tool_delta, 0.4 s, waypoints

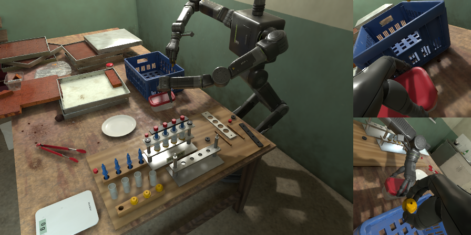R -15 639 1404, -5 98 -17, -30 -18 -94, 27, tips 15 27 124, 24 68 125, 6 69 125, -10 42 59, -21 40 53. L -50 800 1237, 17 96 21, 36 14 -92, 93, tips 16 7 125, 21 -103 125, 4 -101 126, -13 -101 123, -27 -98 106. Base. Camera 886, 0 62 78, 100 -1 0

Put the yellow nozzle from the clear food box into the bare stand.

R500500500500500500486t500505499i499496500m501497499r500501498l500501498 L506493509492496499485t499455500i499527503m500513500r500508501 B500500500
